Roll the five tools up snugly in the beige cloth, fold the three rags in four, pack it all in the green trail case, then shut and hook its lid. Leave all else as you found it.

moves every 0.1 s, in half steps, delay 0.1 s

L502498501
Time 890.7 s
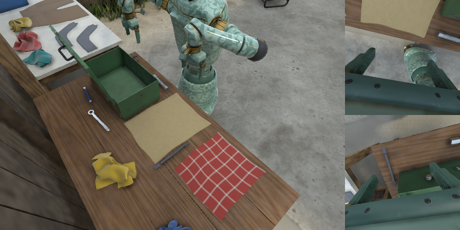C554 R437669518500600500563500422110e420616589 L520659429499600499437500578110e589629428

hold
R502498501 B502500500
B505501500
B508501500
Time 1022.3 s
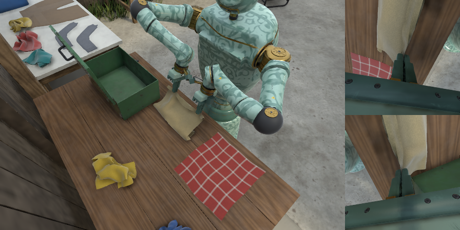C554 R500692427477596482425470441002e461608476 L529691391477595481574530560002e577634338

R514560512496500504500 L514562512495500506500
R507556508498500504500 L508558506
R501550503 L504552502
R498542499 L500542500
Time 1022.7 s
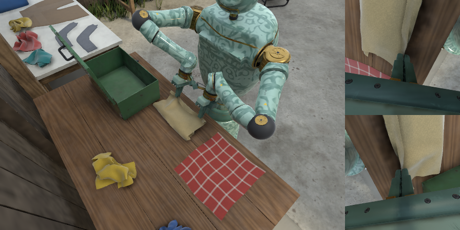C554 R503705429473594479426466442002e462616469 L532704393474594478573534559002e576646339

R496532498 L499530497
R498516499 L498516499
hold
hold
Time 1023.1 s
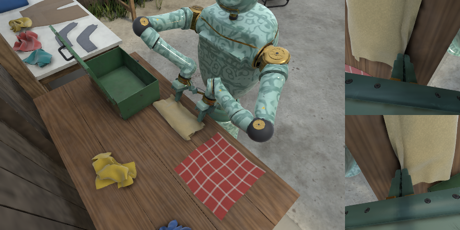C554 R503712429473594479426466442002e462622467 L531711393474594478573534559002e577651340

hold
hold
R500500500499500502500
hold
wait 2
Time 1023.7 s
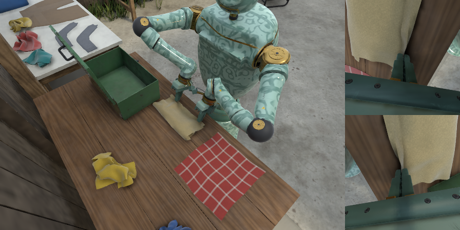C554 R503712429473594479426465442002e462622466 L531711393474594478573534559002e577651340

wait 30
R504500502 L504500502
R505500503 L505500503
R506500505 L506500505
R506500505 L506500505
R506500505 L506500505
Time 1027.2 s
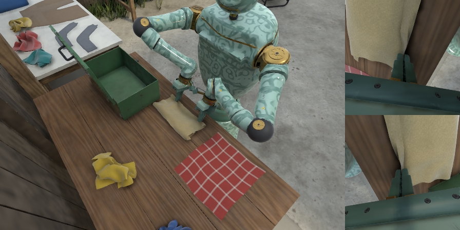C554 R504712429473594479426465442002e462622466 L532711393473594478573534559002e577651340

R506500505 L506500505
hold
hold
hold
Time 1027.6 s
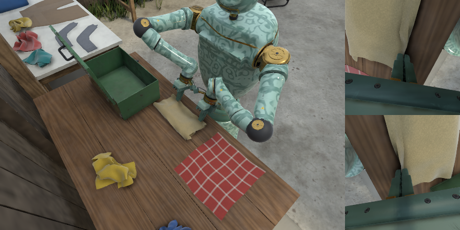C554 R505712430473594479427465442002e463622465 L533712394473594478573534559002e577652340

R504498502500500500512 L504498502500500500512
R504498504 L504498504
hold
hold
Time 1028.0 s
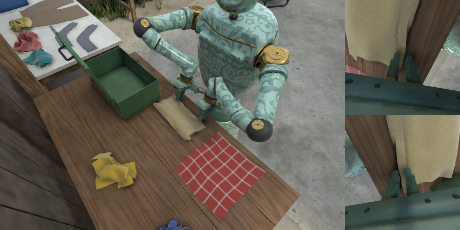C554 R505712430473594479426466442014e463622465 L533712394474594478573534559014e577652340

hold
R505482503 L504482502
R508468506 L504470504
R506476505 L504478504
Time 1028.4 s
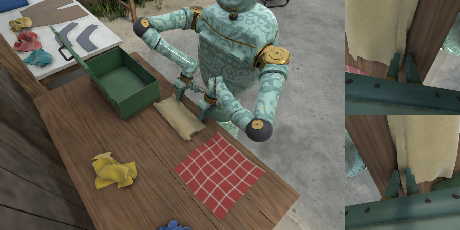C554 R506711431473594479427466442014e463621465 L534710395474594478573534559014e576651340

hold
R500498500 L500500500
hold
hold
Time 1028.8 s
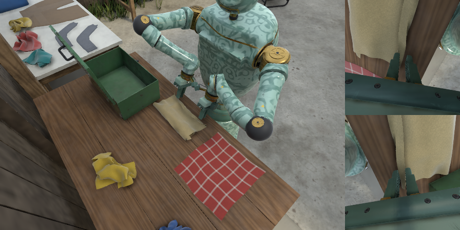C554 R506708431473594479427465442014e463619466 L534708395474594478573534559014e575648340

hold
hold
R500488500504498493500 L500486500506500492500
R501476498509498487540 L499472497512500486500
R497470496513500484540 L496464491515500483500
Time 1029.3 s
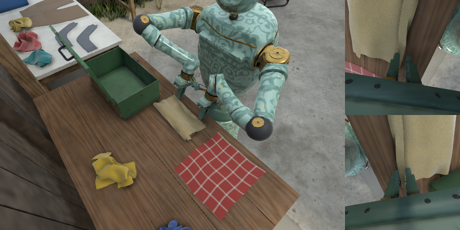C554 R506707431475595480426468441014e462619467 L534707395476595480574531559014e576647340

R495470488514500482540 L498462481515500483500
R491474473511500483540 L504462462512500486500
R490476457509500487540 L509466442510500489500
R490480444507500490516 L516470429509500491500
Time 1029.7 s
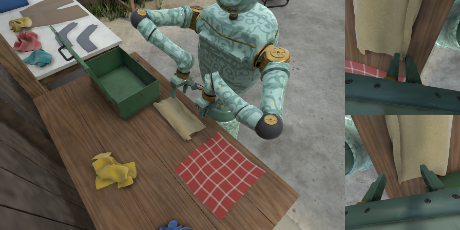C554 R505701428486598488423482438089e459616474 L534699390487599489577517562014e582640336

R490484436507500490500 L521474423506500492500
R489492438507500490500 L522476426506500492500
R488496440506500492500 L522478430505498491500
R490502444505500494500 L523480433504498493500
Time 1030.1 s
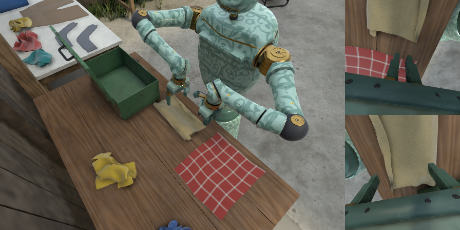C554 R503698415494600495422492438105e461616470 L538693375493600496578508562014e599636333

R492506445504502496500 L524482436503500495500
R492510449502502496500 L524484440503500495500
R492512453502500496500 L521486446503500495500
R494512463 L517490457502500496500
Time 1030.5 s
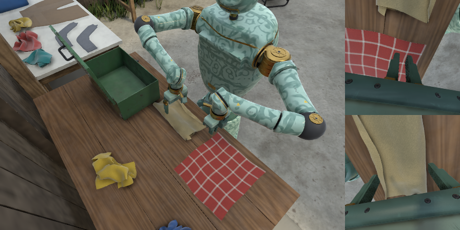C554 R501699403498600499421498438105e465619462 L542689361498600499578503563014e610634333

R497510474501502498500 L514494469501500498500
R500506487 L508496484
hold
hold
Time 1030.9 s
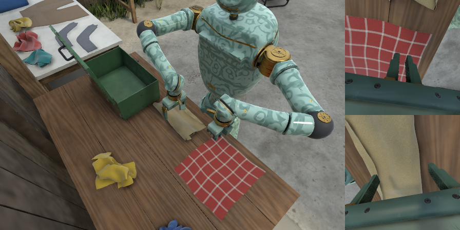C554 R500701397500600500421500439105e468622458 L545688354499600500578500562014e615634333

R499498502
hold
hold
hold
R500498500
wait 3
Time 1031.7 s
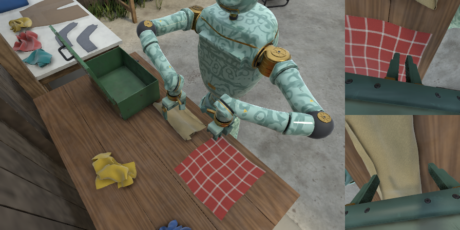C554 R500701397500600500421500439105e468622458 L545688354499600500578501562014e615634333

R499506502
R499514502
R500522500
R500526500
R501528503
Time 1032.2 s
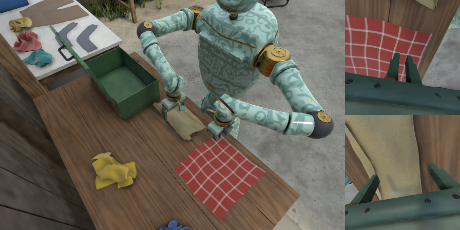C554 R499704397500600500421500439105e468624458 L545688354499600500578501562014e615634333

R499528502
R500528500
R500526500
R502522501
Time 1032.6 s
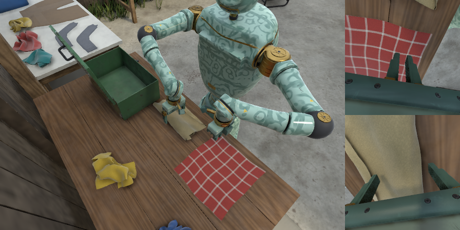C554 R499710397500600500421500439105e468628457 L545688354499600500578501562014e615634333

R501514503
R499506502
hold
hold
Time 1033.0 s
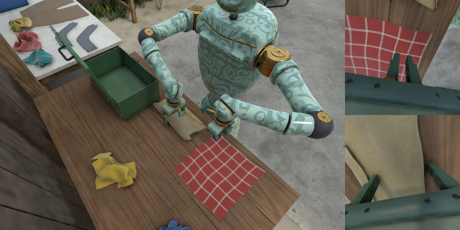C554 R499714397500600500421500439105e468630457 L545688354499600500578501563014e615634333

hold
R498498499500500500497
R497498496
R497500496
R498500499
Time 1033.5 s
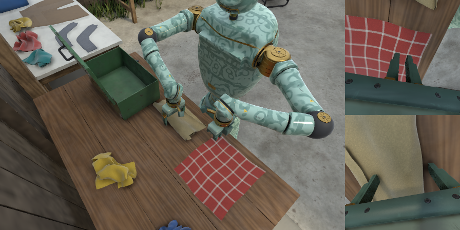C554 R499714397500600500421500439105e468630457 L545688354499600500578501563014e615634333

R498498499
R496498498500500500497
R496500498500500500497
R496500498500500500497
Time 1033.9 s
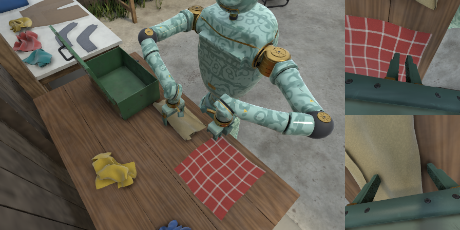C554 R498714396500600500421500439100e468630456 L545688354499600500578501563014e615634333

R498498499500500500497
R500498500500500500497
R500498500500500500497
R500500500500500500497
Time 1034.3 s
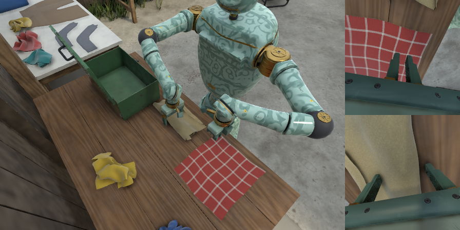C554 R498714396500600500421500439094e468630456 L545688354499600500578501563014e615634333

R502500501500500500497
R502500501500500500497
R502498501500500500497
R500498500500500500497
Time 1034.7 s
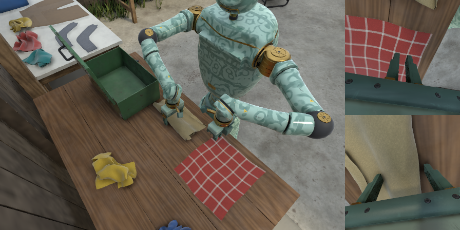C554 R498714396500600500421500439088e468630456 L545688354499600500578501563014e615634333

R499498502499500502497
R499500502499500502497
R500500500500500500497
R502500501500500500497
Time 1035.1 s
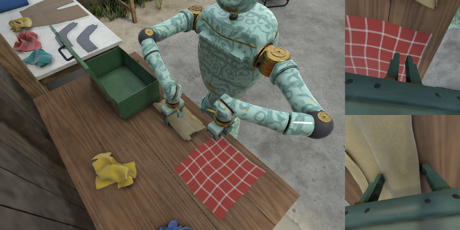C554 R498714396500600500421500439082e468630456 L545688354499600500578501563014e615634333

R502498501500500500497
R500498500500500500497
R500498500498500499497
R502500501498500499497
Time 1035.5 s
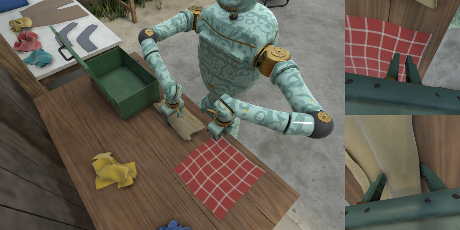C554 R498714396500600500421500439076e468630456 L545688354499600500578501563014e615634333

R499500502500500500497
R499500502500500500497
R500498500500500500497
R502498501500500500497
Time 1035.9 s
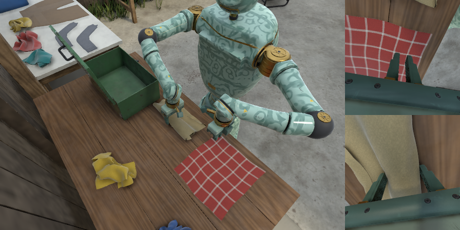C554 R498714396500600500421500439070e468630457 L545688354499600500578501563014e615634333

R502500501500500500497
R500500500500500500497
R500500500500500500497
R500498500500500500497
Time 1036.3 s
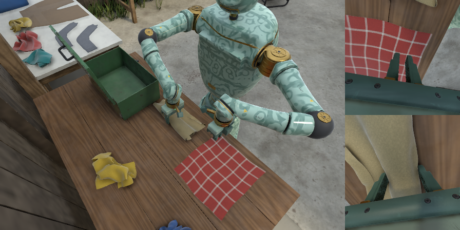C554 R498714396500600500421500439064e468630457 L545688354499600500578501563014e615634333

hold
hold
hold
hold
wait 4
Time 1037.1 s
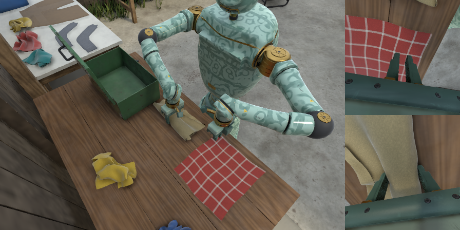C554 R498714396501600500421500439062e468630456 L545688354499600500578501563014e615634333

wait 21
R500500500500500500497
hold
hold
R499500502499500502497
hold
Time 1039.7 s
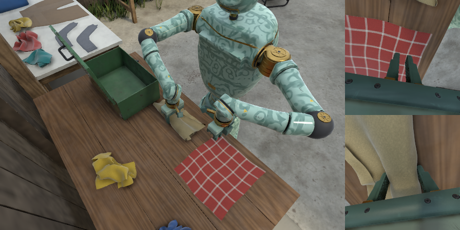C554 R498714396501600500421501439059e468630456 L545688354499600500578501563014e615634333

R502498501500500500497
hold
R500500500500500500497
hold
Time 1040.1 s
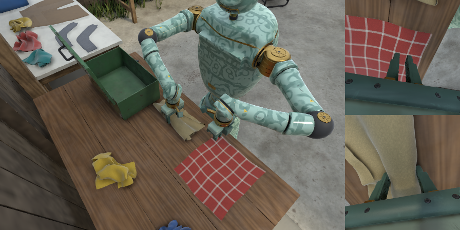C554 R498714396500600500421500439054e468630456 L545688354500600500578501563014e615634333

R500500500500500500497
hold
R500500500500500500497
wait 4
R502494501
R502490501
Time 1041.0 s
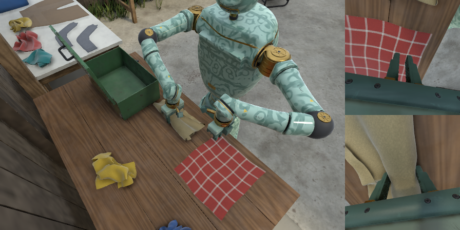C554 R498714396500600500421500439053e468630456 L545688354499600500578501563014e615634333

R501486503500500500497
R501482503500500500497
R503480504500500500497
R504482502500500500497
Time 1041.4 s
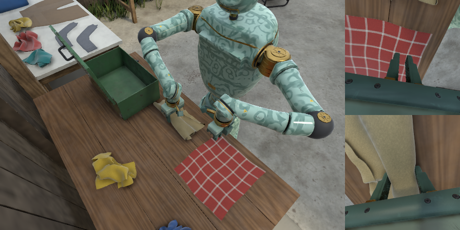C554 R498711396500600500421500439050e468629457 L545688354499600500578501563014e615634333

R504482502500500500497
R504482502500500500497
R504486502500500500497
R502490501500500500497
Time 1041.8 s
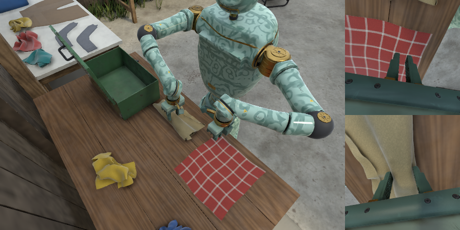C554 R498708397500600500421500439044e468626457 L545688354499600500578501563014e615634333

R501494503500500500497
R501498503500500500497
R502500501500500500497
R500498500500500500497
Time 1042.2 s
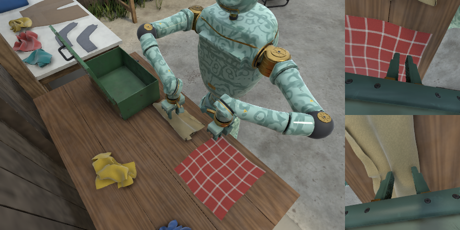C554 R499706397500600500421500439038e468625458 L545688354499600500578501563014e615634333

R499498502500500500497
R501496503500500500540 L498500504500500500540
R502486501500500500540 L484500514500500500540
R499476502500500500540 L469502527500500500540
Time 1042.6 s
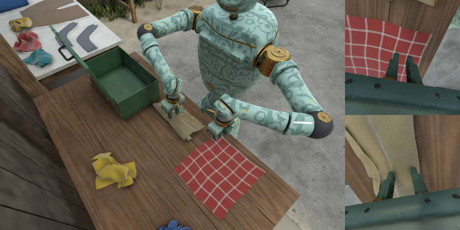C554 R498706397500600500421500439039e467625458 L545688354499600500578501562031e615634333

R492474512500500500530 L452504536500500500540
R485478521 L444508544500500500540
R474482534 L441514546500500500510
R468484542 L442518544
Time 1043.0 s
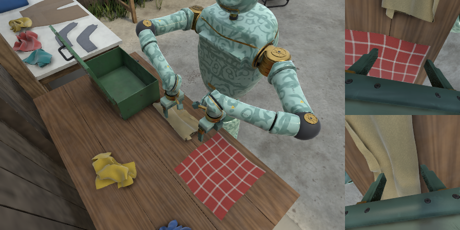C554 R497701399500600500421500439074e466622460 L536689361500600500578500562098e603634333

R468488546500498500500 L443520541500502500500
R468494546 L446522540
R469500543 L447528538
R474506538502502501500 L450534533
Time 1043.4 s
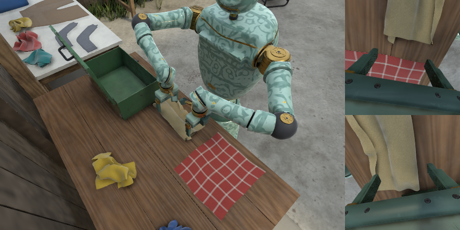C554 R490699408500600499422500438100e460619471 L523693370501600500579499562099e587636335

R480508530 L461530525499502502500
R487506520 L476522517
R495502511 L489510508
R500500504
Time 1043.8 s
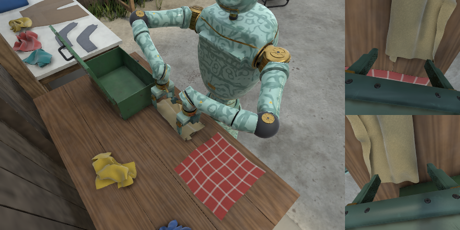C554 R485700415500600500421500439100e457619477 L515700376501600500579500561099e577640338

hold
hold
R502508501 L500508500
R500516500 L500516500
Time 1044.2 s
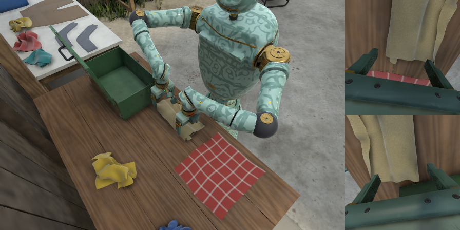C554 R485701415500600500421500439100e457619477 L514700376500600500579500561099e576641338

R501524498 L498524499
R501528498 L496526498
R500530500500502500500 L498528499
R499530502 L498530499
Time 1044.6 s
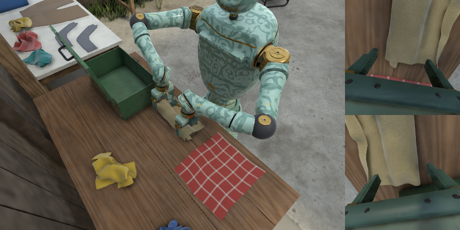C554 R485705415500600500421500439100e457622476 L514705376500600500579500561099e576644339

R500530500 L497530501
R502528501 L497528501
R500522500 L498522499
R500516500 L498516499
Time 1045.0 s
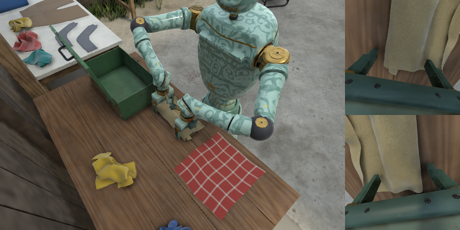C554 R485712415500600500421500439100e457626475 L513711375500600500579500561099e576648340

hold
hold
hold
hold
R502500501500500500490 L502500501500502500488
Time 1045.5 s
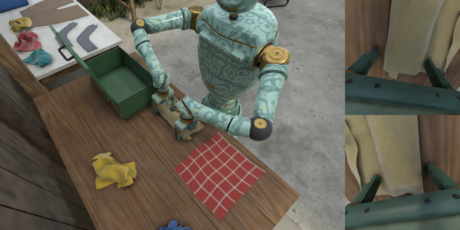C554 R485714415500600500421500439100e457628474 L513713375500600500579500561099e576649340

hold
hold
L500498500
R500498500500500500490 L500498500500500500488
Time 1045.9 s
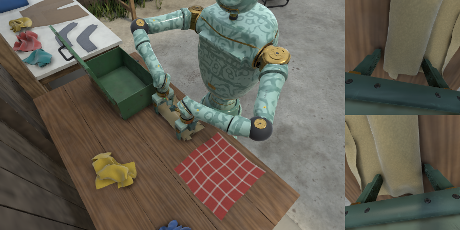C554 R485714415500600500421500439090e457628474 L513714375500600500580500560087e576649340

hold
hold
R502500501500500500490 L502500501499500502490
L502500501499500502490
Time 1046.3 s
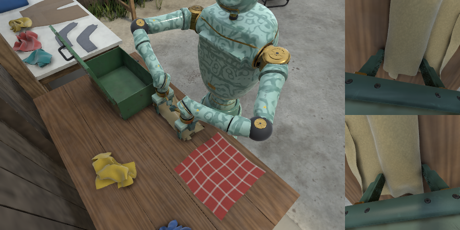C554 R485714415500600500421500439070e457628474 L513714375500600500580500560065e576649340

L502498501500500500497
R500498500 L499498502
hold
hold
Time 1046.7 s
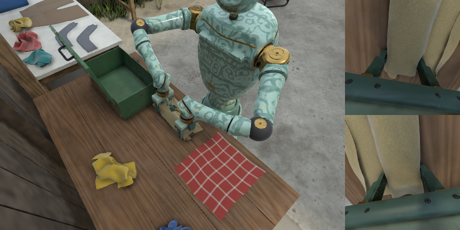C554 R485714415500600500421500439070e457628474 L513713375500600500580500560062e576649340

R502500501500500500490 L502500501500500500490
hold
L502498501500500500497
L500498500
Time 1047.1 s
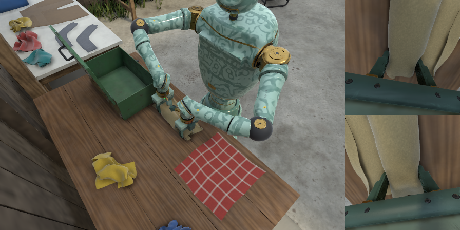C554 R485714415500600500421500439060e457628474 L513714375500600500580500560050e576649340

hold
hold
R500498500500500500490 L502500501500500500490
hold
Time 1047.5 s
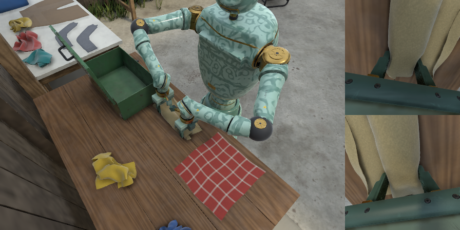C554 R485714415500600500421500439059e457628474 L513713375500600500580500560040e576649340

hold
hold
R501500503500500500493 L500498500500500500490
hold
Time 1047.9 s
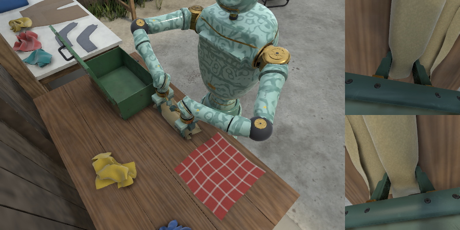C554 R485714415500600500421500439043e457628474 L513714375500600500580500560030e576649340

hold
R500498500500500500490 L500500500500500500490
R500498500500500500490 L502500501500498500490
R500500500499500502490 L502500501500498500490
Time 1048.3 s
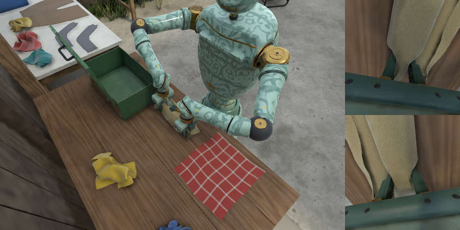C554 R485714415500600500421500439036e457628474 L513713375500600500580500560024e576649340

R500500500499500502490 L500500500499500502490
R500500500500500500490 L500500500499500502490
R500502500500500500490 L500500500500500500500
R499502502500500500490
